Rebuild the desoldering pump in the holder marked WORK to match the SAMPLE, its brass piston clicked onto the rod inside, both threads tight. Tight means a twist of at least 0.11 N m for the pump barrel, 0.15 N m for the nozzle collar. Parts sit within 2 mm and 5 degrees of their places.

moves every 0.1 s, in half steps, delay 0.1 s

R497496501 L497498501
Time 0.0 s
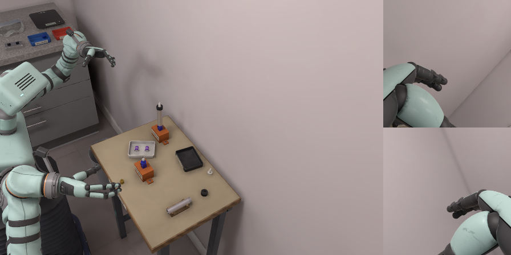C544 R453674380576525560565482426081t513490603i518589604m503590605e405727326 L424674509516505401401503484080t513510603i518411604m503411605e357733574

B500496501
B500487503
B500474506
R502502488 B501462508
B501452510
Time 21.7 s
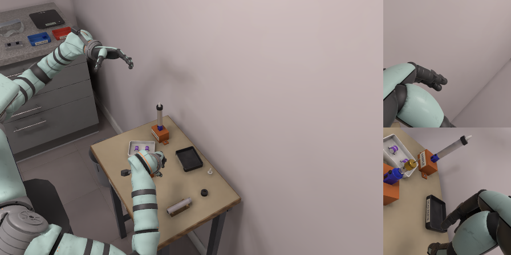C544 R486734433525596508515488598013t513521605i513558605m505537562e474720338 L448646465525504403403503475080t513510603i518411604m503411605e362695519

R521522470499466490500
R521520470499466490500
R521520470499466490500e490510474
R519520470499466490500e489512478
R519522470497464489500
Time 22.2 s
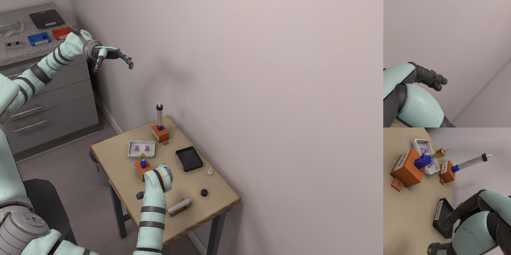C544 R492740425531594515481490598013t513521605i513558605m505537562e471722327 L448646465525504403403503475080t513510603i518411604m503411605e362695519

R521522470497464489500
R521520470499466490500
R520520472499468490500
R514514478498476492500
R506504490
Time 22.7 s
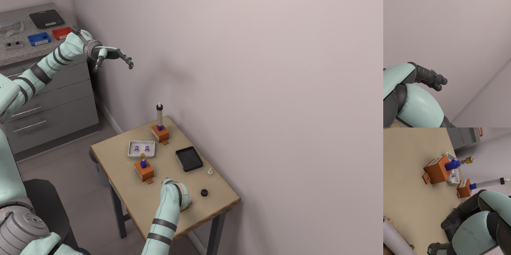C544 R498747417533591525450495586013t513521605i513558605m505537562e469723322 L448646465525505403403503475080t513510603i518411604m503411605e362695519

hold
R497496501500500500500
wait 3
R498498499
hold
hold
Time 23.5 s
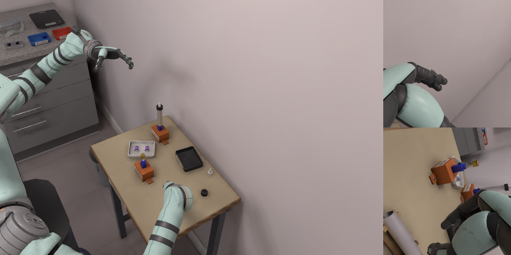C544 R499748416534591526445496584013t513521605i513558605m505537562e469723322 L448646465525504403403503475080t513510603i518411604m503411605e362695519

hold
R488492514501514503500t500502500
R476486526501528507500t500506499i500495499m500500499
R472482530501532510500t500502500i500498500m499500500
R474482531503534511500t500502500i500498500m499500500
R475484529501534510500t501506499i501495499m500500499
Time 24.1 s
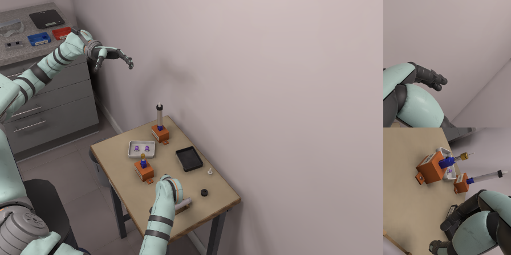C544 R494745422532593519467492594009t513524604i513556605m505537562e470723325 L448646465525504403403503475080t513510603i518411604m503411605e362695519

R475482529502534508500t500499500i500499500m501500500
R475484529501534510500
R473484528501534510500i499502501m500500501
R473484528504534509500e501510539
R475482529504534509500e501510544
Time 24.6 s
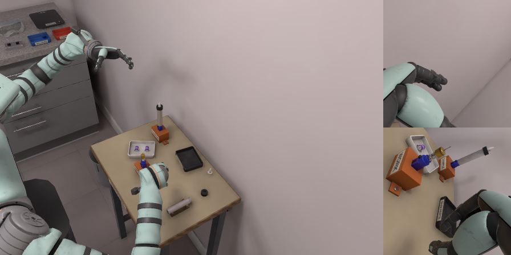C544 R488742430529595511497490599009t512524604i513555605m505536562e472723331 L448646465525504403403503475080t513510603i518411604m503411605e362695519

R475482529501534510500
R475484529501532510500
R475484529501532510500
R475482529501534510500
R476482528504534509500
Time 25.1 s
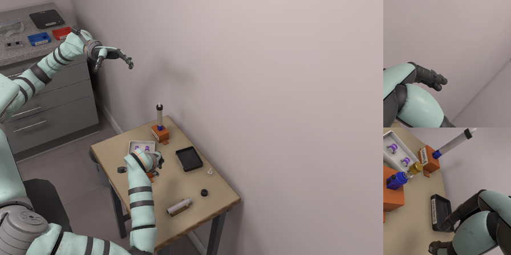C544 R481738438522598504530489595009t512524604i513555606m505536562e473724344 L448646465525504403403503475080t513510603i518411604m503411605e362695519

R474484527504534509500
R473484528501534510500
R475484529501534510500
R476482528501534510500
R476482528501534510500
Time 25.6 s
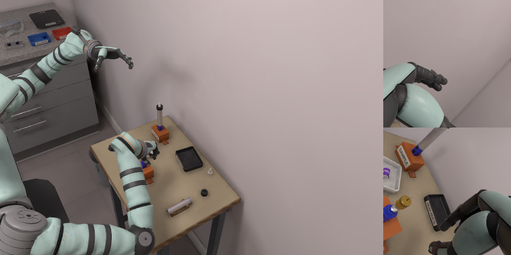C544 R474734447513599500560492579009t512524604i513555606m505536562e473722360 L448646465525504403403503475080t513510603i518411604m503411605e362695519

R476482528502534508500
R476484528502534508500
R476484528503534511500
R476486526503532511500
R481506517501524507500
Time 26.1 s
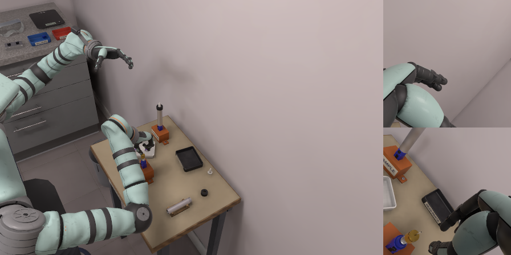C544 R467730456502600500585499553009t512524604i513555606m505536562e469716378 L447646465525504403403503475080t513510603i518411604m503411605e362695519

R487524511501516503500
R492526502502508501500
R497522496502502501500e492522498
R499510497
R499500497
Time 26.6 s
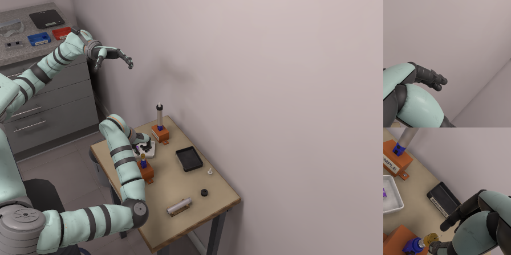C544 R465737458500600500589500546009t512524604i513555606m505536562e467719380 L448647465525504403403503475080t513510603i518411604m503411605e362695519

hold
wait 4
R500496496
hold
hold
hold
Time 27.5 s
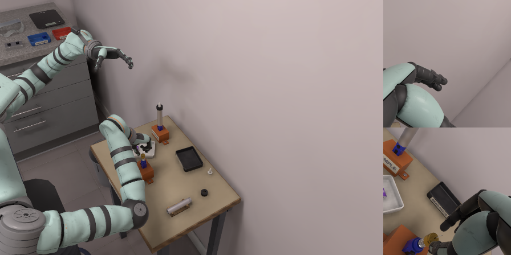C544 R466737458500600500589500546009t512524604i513555606m505536562e466719380 L447646465525504403403503475080t513510603i518411604m503411605e362695519

Rt500505500i500494500
R497498496
Rt500505500i501494500
Ri500498500
Rt501504499i501494498m500500499
Rt500501500i500499500m499500500
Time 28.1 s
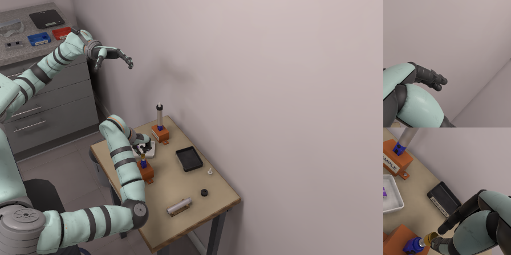C544 R465737457500600500589500546000t513530604i513548605m505537562e466720380 L447646465525504403403503475080t513510603i518411604m503411605e362695519

Rt500502499i500497499m500500499
Rt500505498i501495498m500500499
R499498497t500501500i500501500m500500501
R499504497t500501500i500499500m500500501
R497508496t501504499i501496499m500500498
